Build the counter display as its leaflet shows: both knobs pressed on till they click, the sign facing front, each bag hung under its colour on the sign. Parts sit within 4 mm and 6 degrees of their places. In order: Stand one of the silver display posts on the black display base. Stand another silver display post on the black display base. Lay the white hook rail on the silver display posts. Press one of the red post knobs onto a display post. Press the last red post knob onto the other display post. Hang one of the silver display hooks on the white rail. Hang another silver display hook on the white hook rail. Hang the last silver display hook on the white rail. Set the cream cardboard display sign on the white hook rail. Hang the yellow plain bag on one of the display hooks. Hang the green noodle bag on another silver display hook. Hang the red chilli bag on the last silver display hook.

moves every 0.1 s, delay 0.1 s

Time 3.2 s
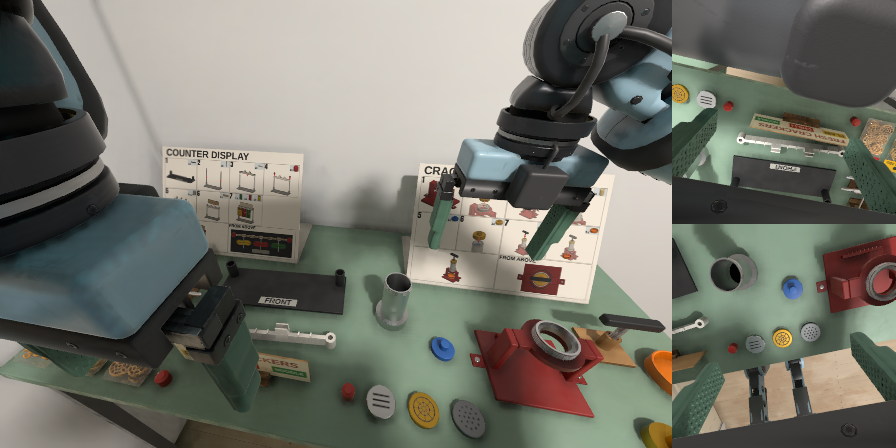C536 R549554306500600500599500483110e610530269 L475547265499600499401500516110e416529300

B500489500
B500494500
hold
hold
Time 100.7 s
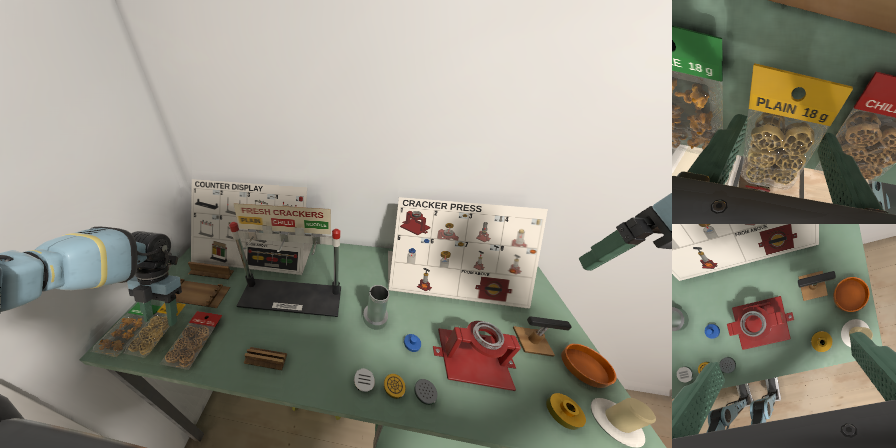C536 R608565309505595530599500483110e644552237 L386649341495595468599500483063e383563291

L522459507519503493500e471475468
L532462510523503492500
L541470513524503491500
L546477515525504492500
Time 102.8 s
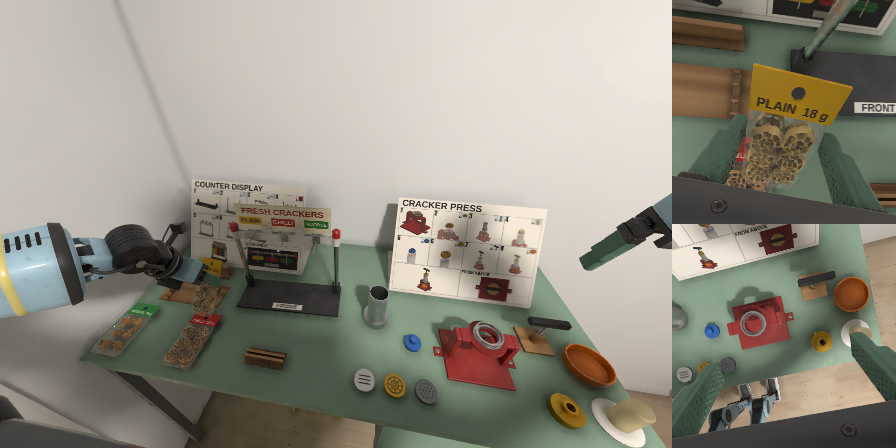C536 R608565308505595530599500483110e644552237 L421625353519589541595494470063e367554270

B488486521
B481479531
B476474540
B472469546
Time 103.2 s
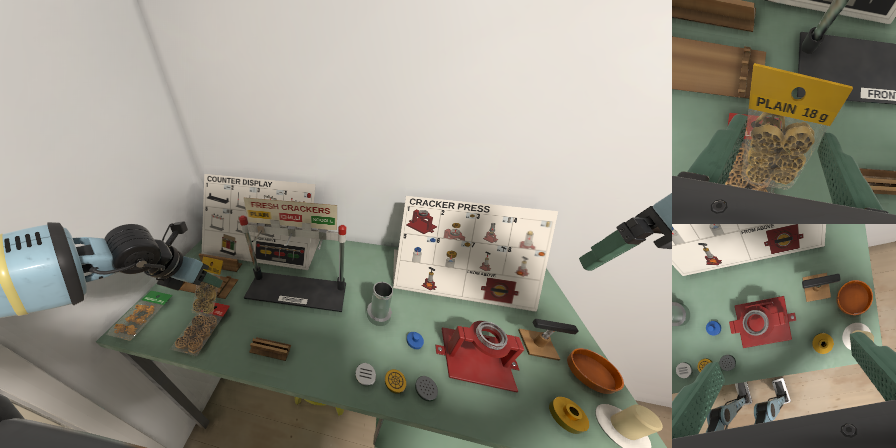C536 R608565308506595529599499483110e645551237 L421626353519589541595494470063e367553270

B470467549
B470466550
B472467549
B474469546
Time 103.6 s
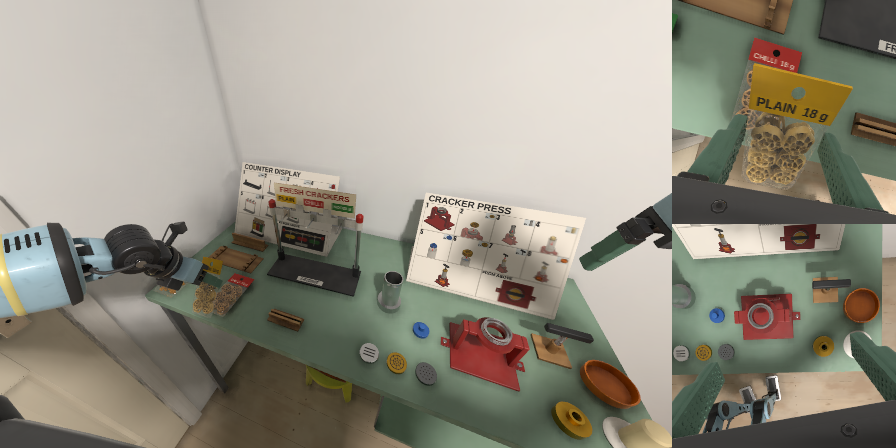C536 R608565308506595530599500483110e644552238 L421625353519589541595494470063e367554271

B477474539
B482480531
B488487521
B494494510
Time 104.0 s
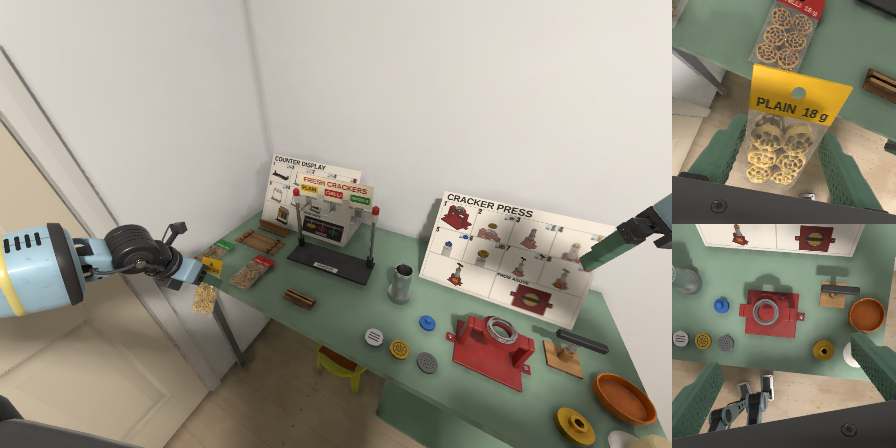C536 R608565309505595530599500483110e644552238 L420625353519589542595494470063e366554271

hold
hold
hold
hold
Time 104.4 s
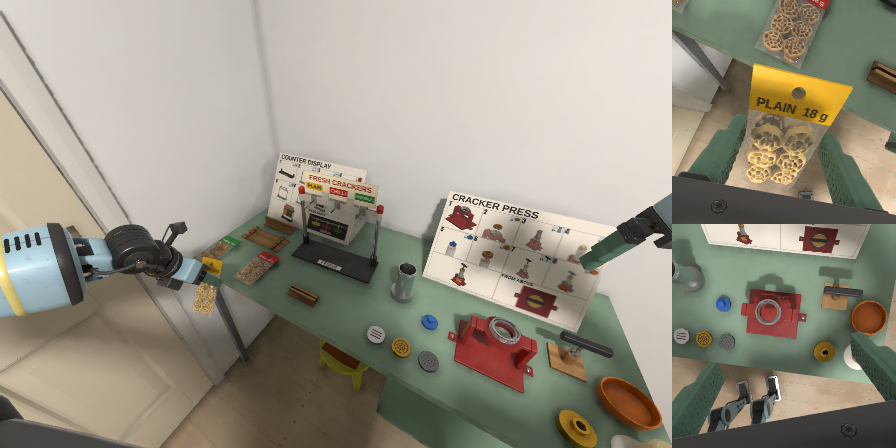C536 R608565308505595530599500483110e644552237 L421625353519589541595494470063e367553270

hold
hold
hold
L505495507504501498500
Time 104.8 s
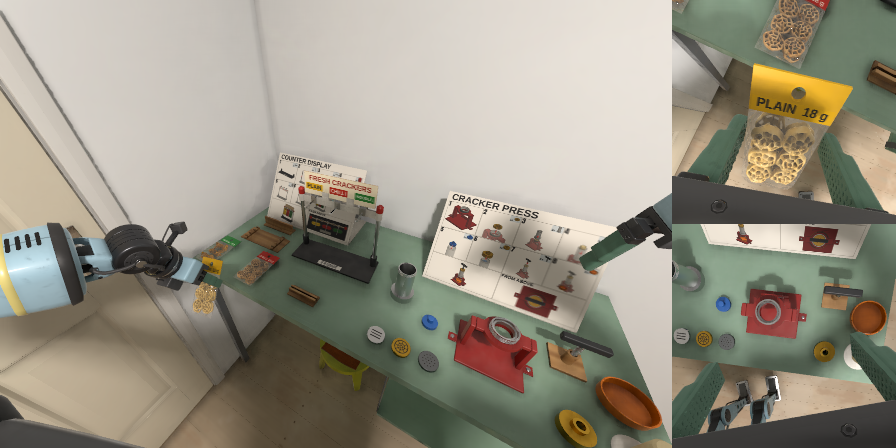C536 R608565308505595530599500483110e644552237 L421625353519589541595494470063e367554271

L512487514509502497500
L520476523514502495500
L526467530518503494500
L530460534519503493500
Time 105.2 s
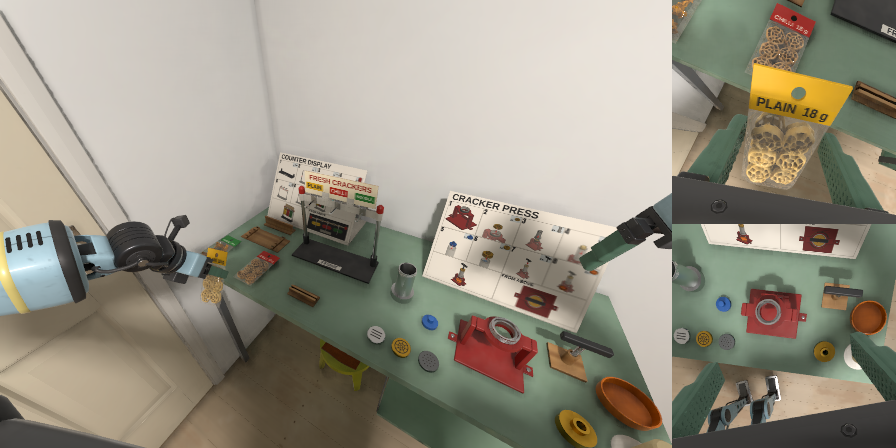C536 R608565308505595530599500483110e644552237 L426619359524582552594494467063e367553271

L531457534518503494500
L530455535518502494500
L530456535518502494500e512497518
L531458536519502494500
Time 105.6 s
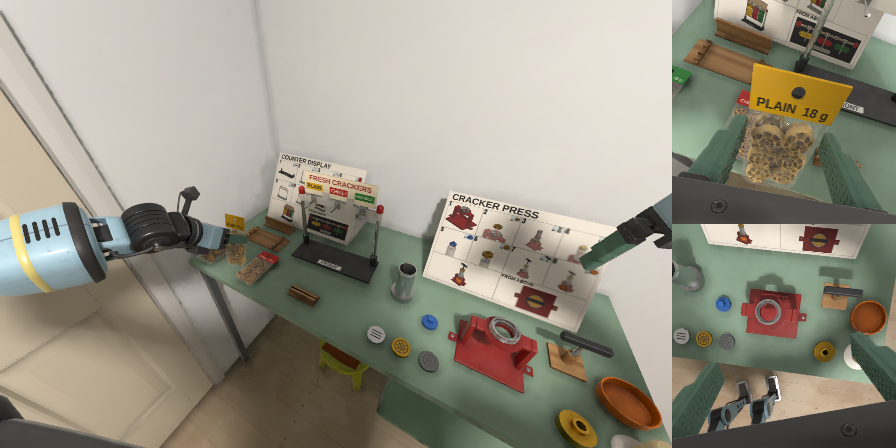C536 R608565308505595530599500483110e644552237 L441598376534560573592495461063e372553280

L532461537520502494500
L533473537519502494500
L532486537517501495500
L526507533512500497500e528539521
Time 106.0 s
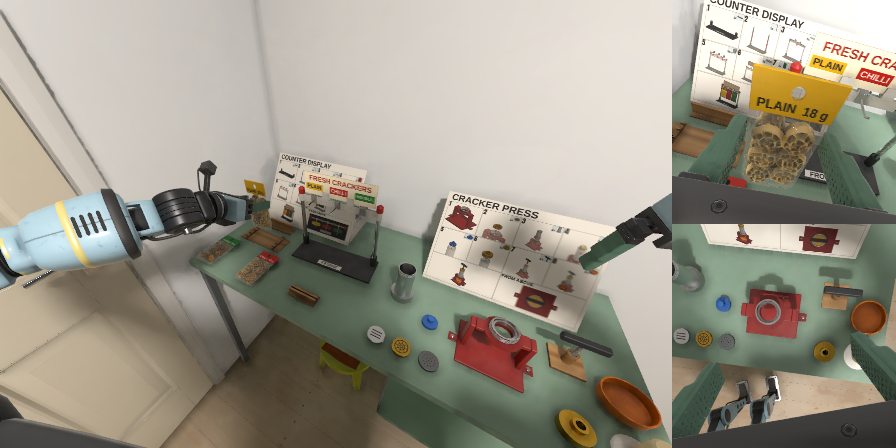C536 R608565309506595530599500483110e644552238 L453585391541537584590498457063e379556288

L519524526506500498500e527545514
L510530515e519538506
L504523507e512527500
L500514502e505515499
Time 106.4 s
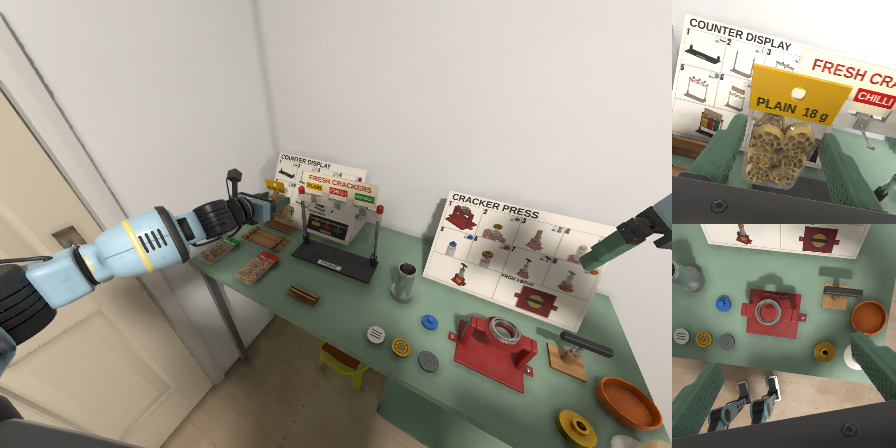C536 R608565308505595530599500483110e644552237 L463591402543526587590500456063e390572294

Le501505499
hold
L500499500501500500500
hold
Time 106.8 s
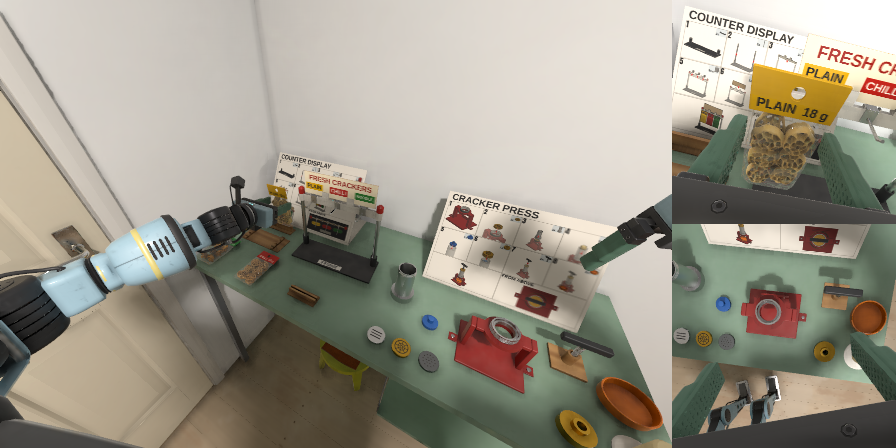C536 R608565308505595530599500483110e644552237 L463594402542525587590500456063e391576294

hold
hold
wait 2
L501499500
hold
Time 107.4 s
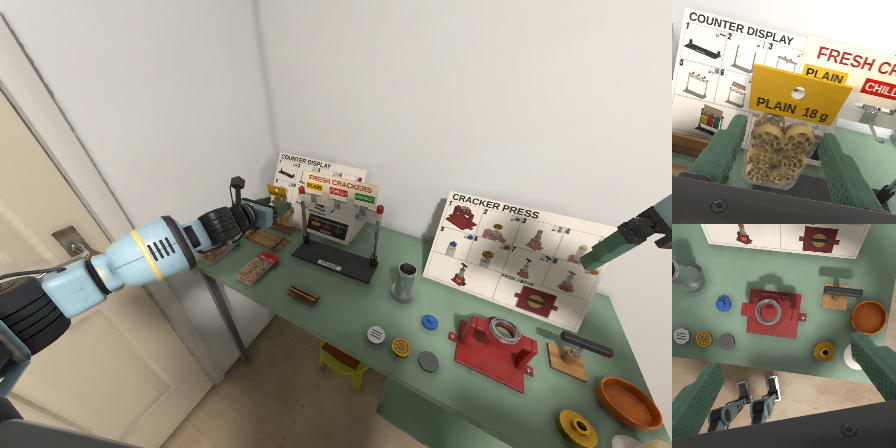C536 R608565308505595530599500483110e644552237 L463595402542525587590500456063e391576294

hold
hold
L504506501496500502500
L510513501492500504500e508493508
L518522501486501506500e516488515
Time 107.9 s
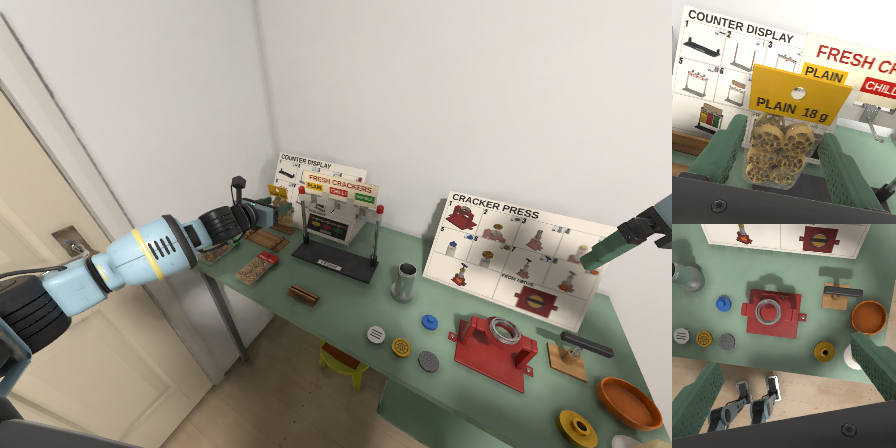C536 R608565308505595530599500483110e644552237 L464596402542528586590500456063e392575295

L524530501481501509500e524482521
L525531502481501509500e529482523
L522529503484501508500
L516522506489501505500
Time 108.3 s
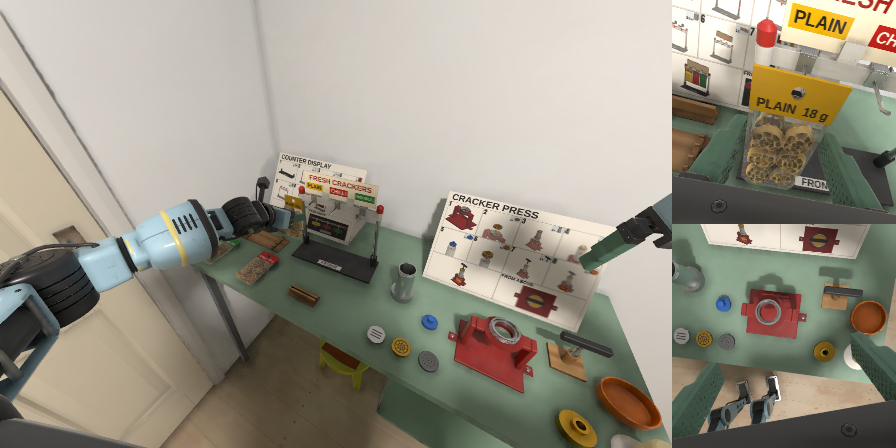C536 R608565308506595530599500483110e644552237 L473607403538552576589500455063e402569303

L511514509494500502500
L507510510498500501500
L506508509501500500500
L505506509503500499500
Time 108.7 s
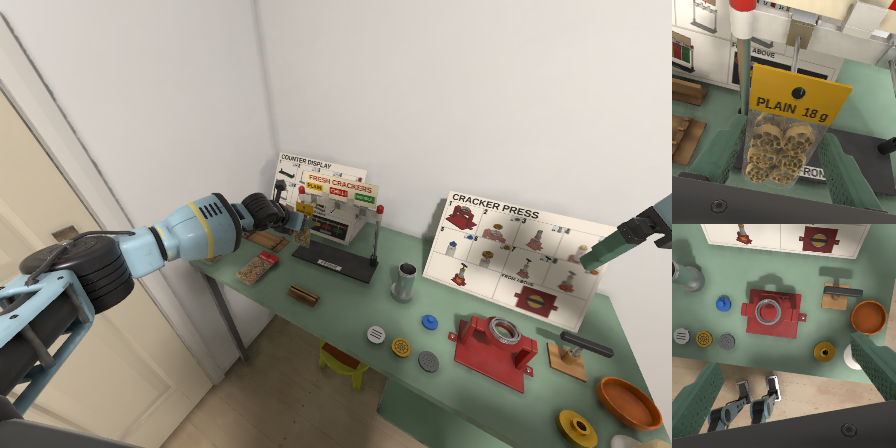C536 R608565308506595530599500483110e644552237 L479614407536562570589500455063e412568308

L504505510504500498500
L504504510505500497500
L505504510507500497500
L505503510508499497500
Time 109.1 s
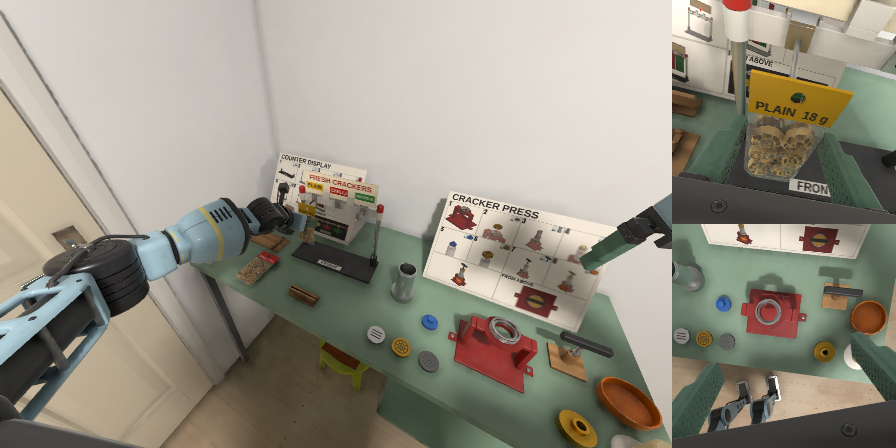C536 R608565308505595530599500483110e644552237 L481617411538556573589500454063e416571309

L505501510508499496500
L505501510507500496500
L503502509506500497500
L503502505504500498500
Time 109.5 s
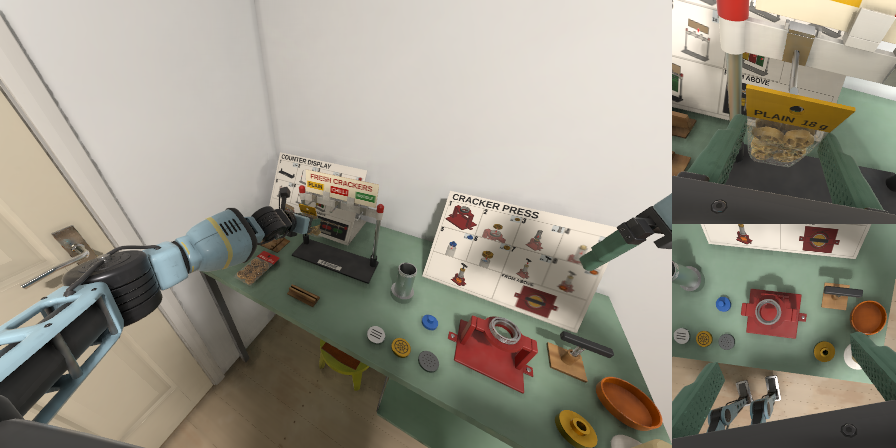C536 R608565308505595530599500483110e644552237 L483617416540546579589500455063e420576308

L501501502503500499500
L500500501
hold
hold
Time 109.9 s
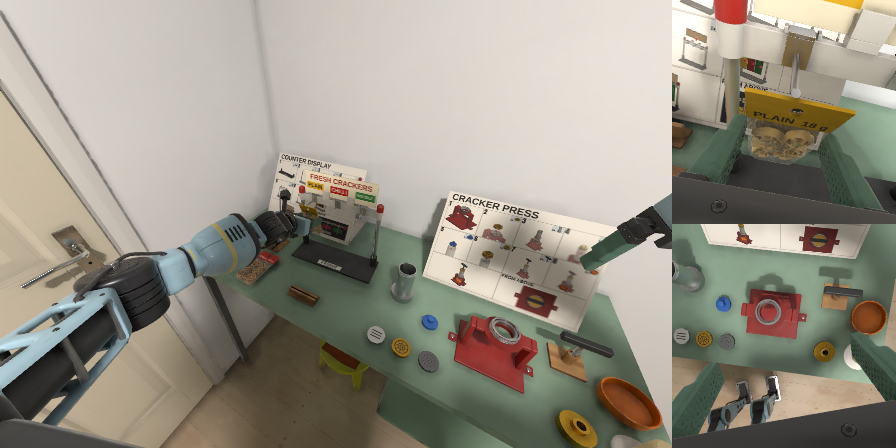C536 R608565308505595530599500483110e644552237 L484618417541541582589500455063e421579308

L500499498497500501500
L498497494494500502500
L495495489491500504500
L492496483488501505500e485476503
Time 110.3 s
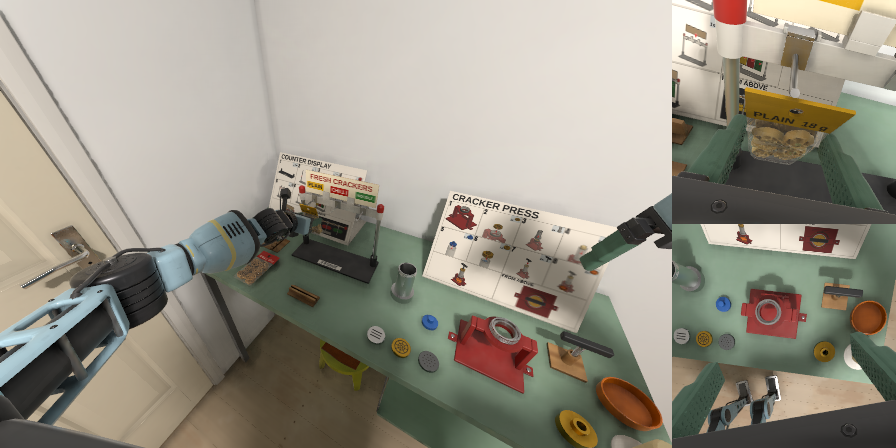C536 R608565308505595530599500483110e644552237 L483617416540545580589500455063e420577308

L491494481489501505500
L490492482491500505500
L491490483
L490485485500500500500
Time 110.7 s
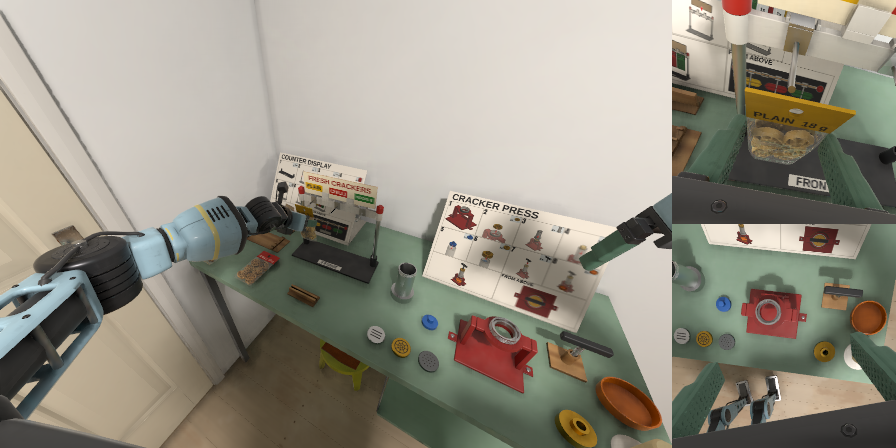C536 R608565308505595530599500483110e644552237 L479615408537560571589500455063e413568309

L488484489504500498500
L486480493509500496500
L484476497513500493500
L482474499516500492500
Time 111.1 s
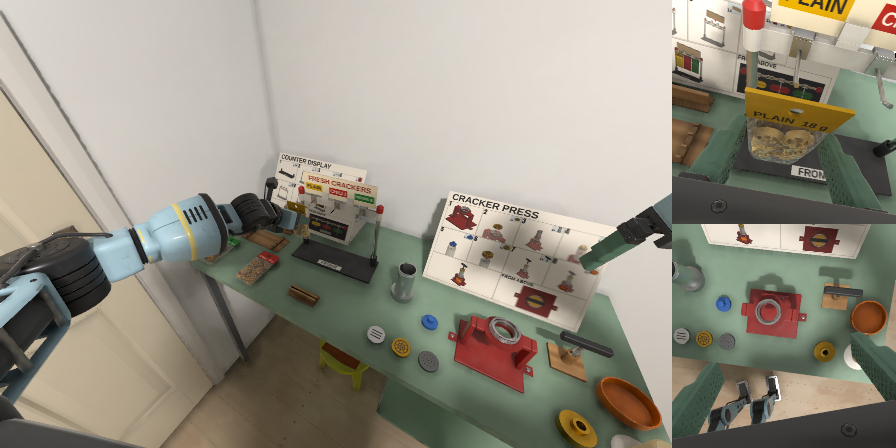C536 R608565308505595530599500483110e644552237 L474608403538554575589500455063e403567304

L482475499516500492500
L484477499515500492500
L488482500512500494500
L491488500508500497500e495514490
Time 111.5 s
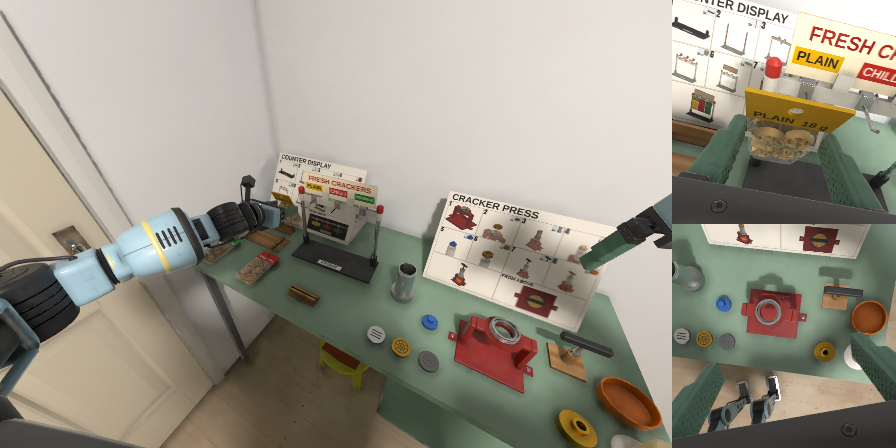C536 R608565308505595530599500483110e644552237 L467597402543531585589499455063e393574297

L495494500e498509495
L499499500501500499500
hold
hold
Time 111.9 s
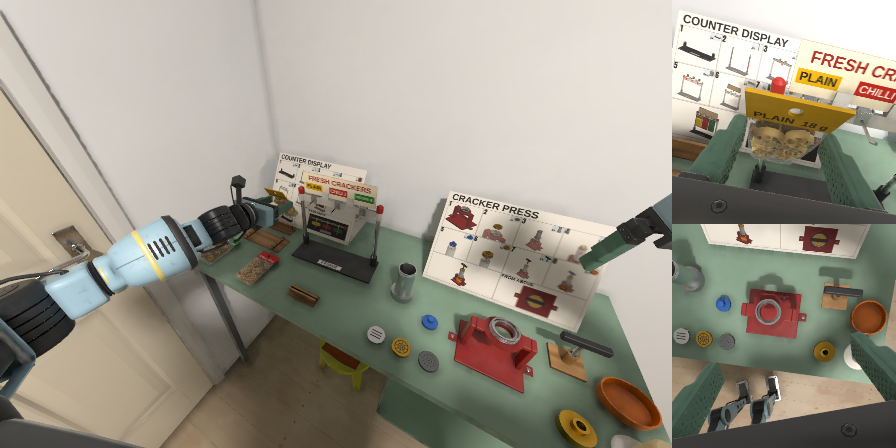C536 R608565308505595530599500483110e644552237 L464594402544524586589499455063e392578294

L503503500496500502500
L506508501491500505500e504488508
L510512502485501507500
L513519501479501510500
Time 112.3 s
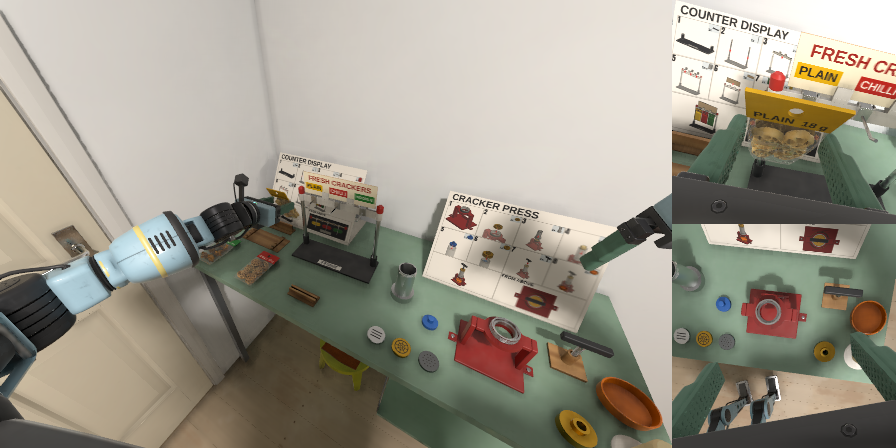C536 R608565308505595530599500483110e644552237 L466595402543530585589500455063e393575296

L514518501477500512500
L515521499475501513500
L514521498474501513500
L514519499475500512500
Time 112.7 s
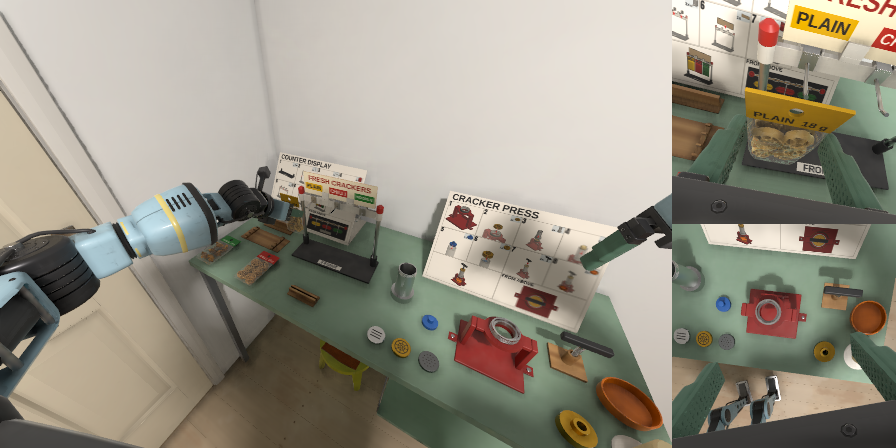C536 R608565308506595530599500483110e644552237 L471604403536563569589500454063e403564305

L514517501480500510500
L512515504486501507500
L509513507492500504500
L507510510
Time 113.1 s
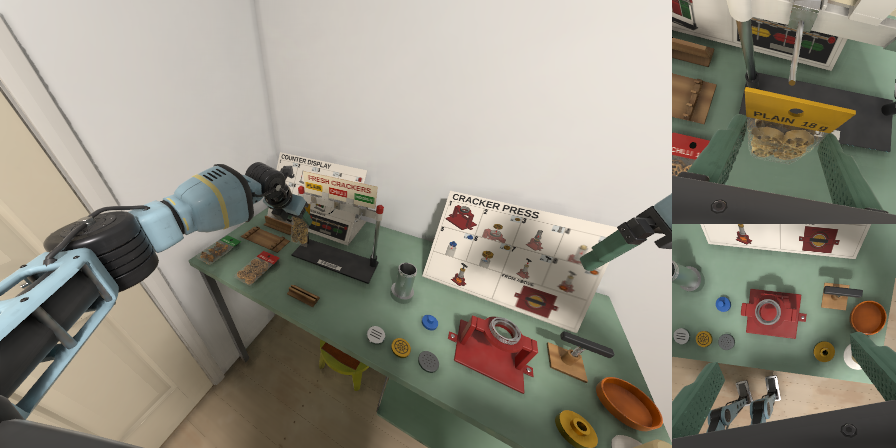C536 R608565308506595530599500483110e644552237 L477611404525585546588500453063e423561313

L506509511501500500500
L505508511503500498500
L505506511505500497500
L505504511507500497500
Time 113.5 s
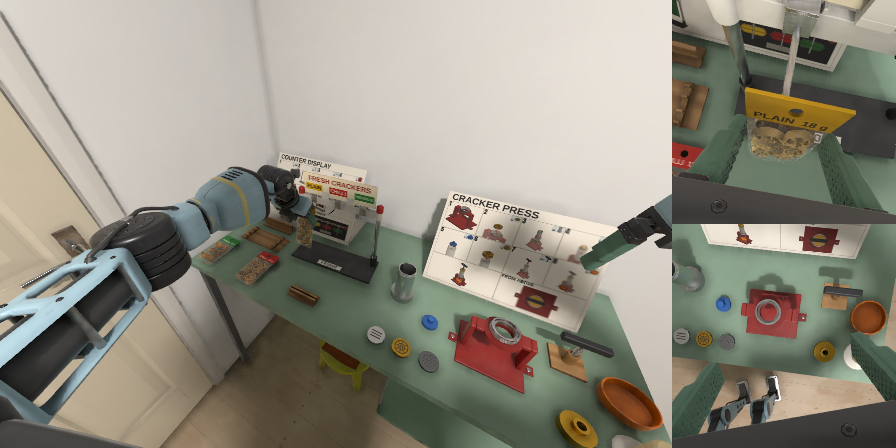C536 R608565308505595530599500483110e644552237 L480615409525585546589499453063e434563314

L505503511508500497500
L506502512509500496500
L505502511508500496500
L504502509507500496500
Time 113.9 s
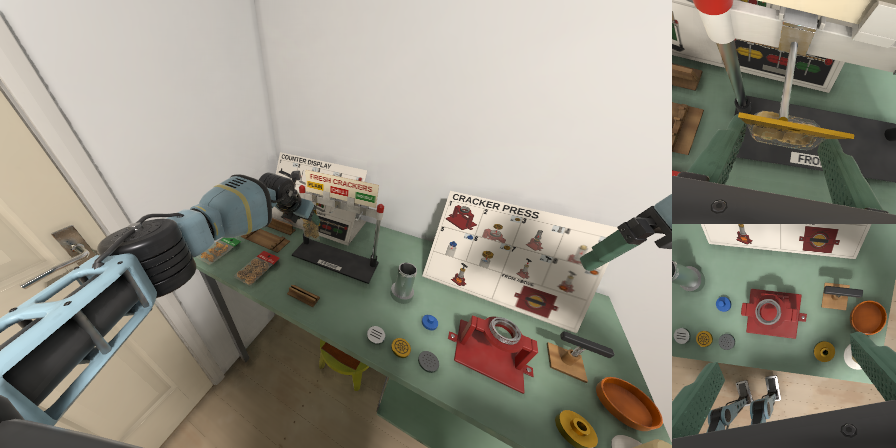C536 R608565308505595530599500483110e644552237 L482616414529578555588500453063e434565314

L503501506505500497500
L502502504503499499500
hold
hold
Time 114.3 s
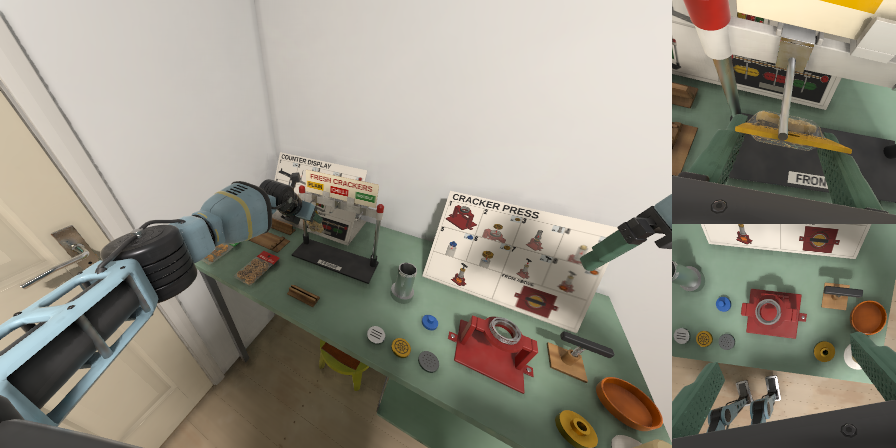C536 R608565308505595530599500483110e644552237 L484617416532573561589500454063e434567313

hold
L498499497498501501500
L496498493495501502500
L493497488491500504500
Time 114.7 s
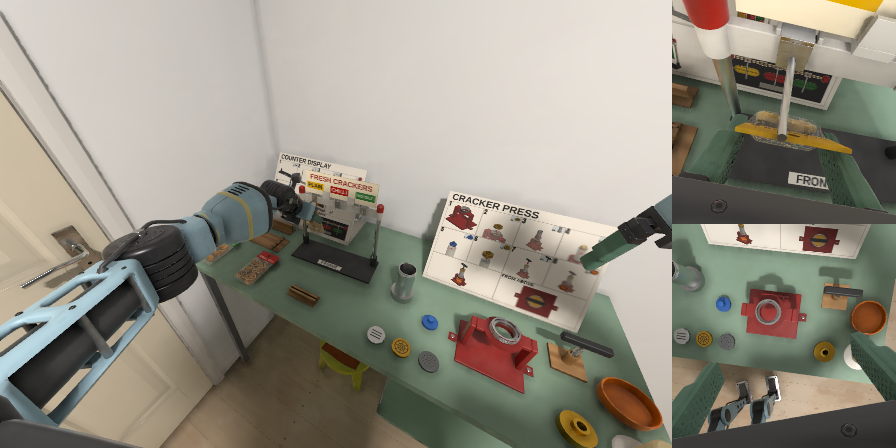C536 R608565308505595530599500483110e644552237 L484617416531574560588500453063e434567313

L491496484488500505500
L491493482489500505500
L491491482491500505500
L490489484
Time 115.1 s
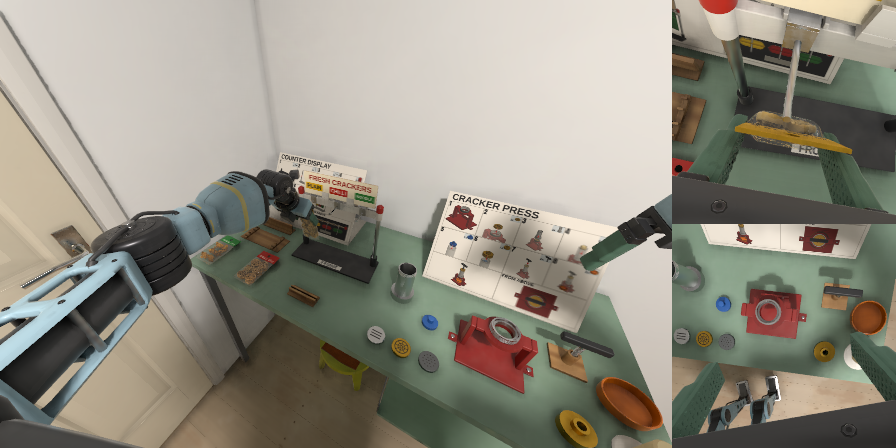C536 R608565308505595530599500483110e644552237 L480615410526584548589499453063e432563314

L489486486500500500500
L487484489504500498500
L486479493509500495500
L484476496513500493500
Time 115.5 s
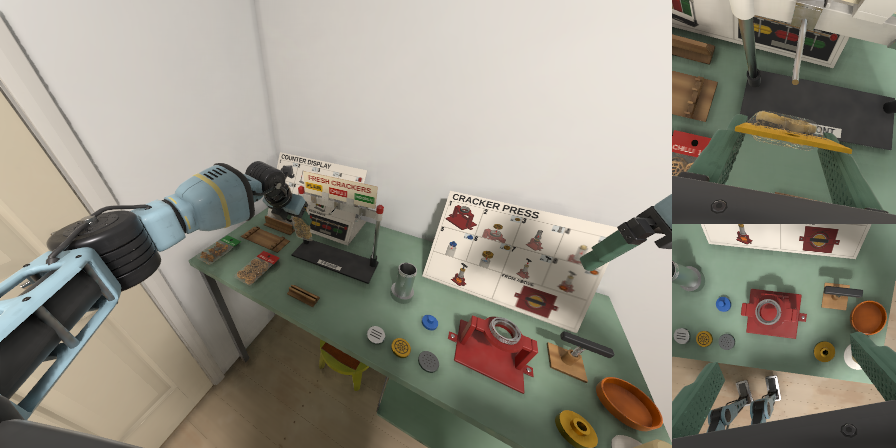C536 R608565308505595530599500483110e644552237 L474608403526583549589500454063e415560311

L482475498515500492500
L482475499516500492500
L484477499515500492500
L488483499511500494500
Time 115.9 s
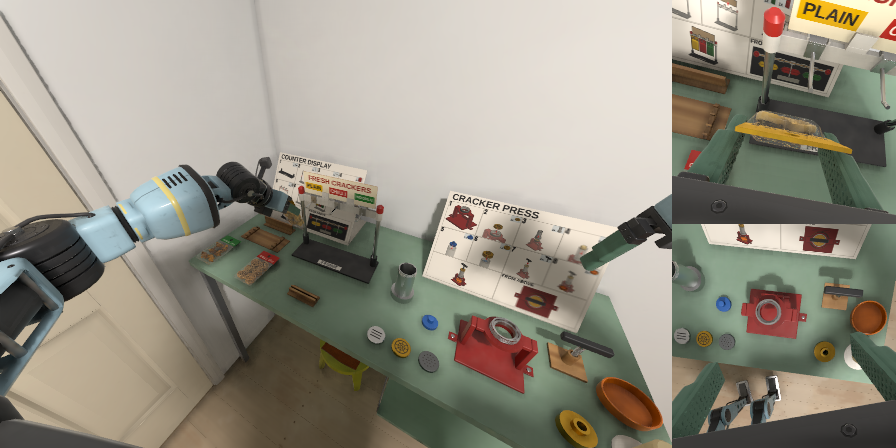C536 R608565308505595530599500483110e644552237 L468599402534569564589500454063e402560305

L492488499507500496500
hold
L499499500501501500500
hold
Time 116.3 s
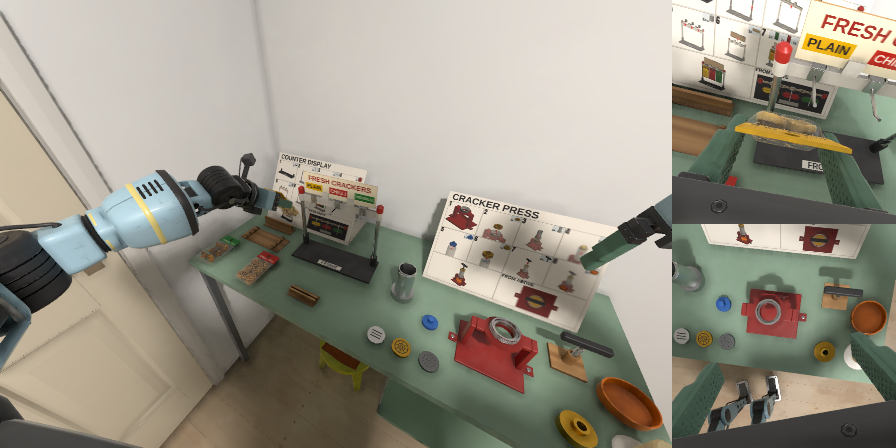C536 R608565308505595530599500483110e644552237 L464593401538559572589499454063e395561301

hold
L504506501497500502500
L509513502492499504500
L516521503486499506500
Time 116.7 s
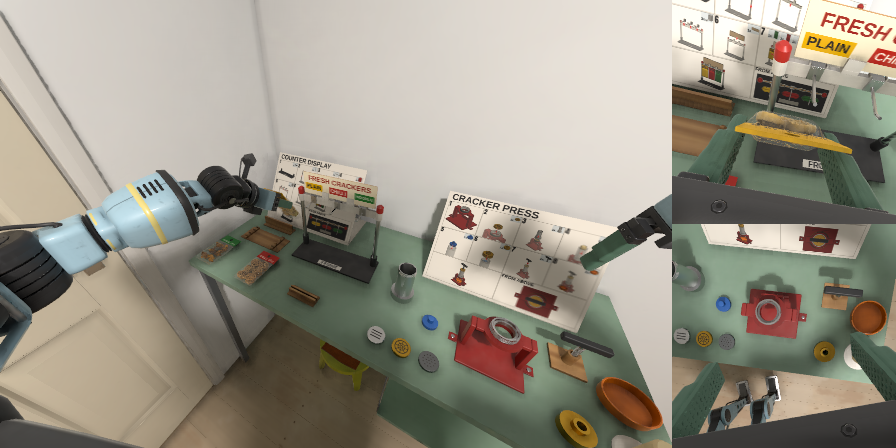C536 R608565308505595530599500483110e644552237 L464594401537560571588500453063e396561302

L520528504481499509500
L522531504480500510500
L521529505482500509500
L516523507488500506500
